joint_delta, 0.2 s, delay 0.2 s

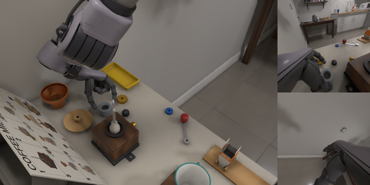R joints -43 117 121 20 -28 99, 487 -386 1169, 0 0 -100, 100 0 0, 96, tips 15 -12 123, 26 105 124, 5 106 125, -16 106 122, -40 102 103. L joints -5 34 64 79 -81 -75, 236 411 817, -42 -21 -88, -56 83 6, 39, tips 15 -9 125, 24 -84 126, 5 -43 74, -11 -40 66, -27 -38 59. Torso joints 725. Base. Camera -375 383 1455, 70 -11 -70, -13 -99 2

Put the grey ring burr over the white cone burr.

R500500500499500501500 L534479436472501461496t500497500i500503500m500500500r500500500l500500500
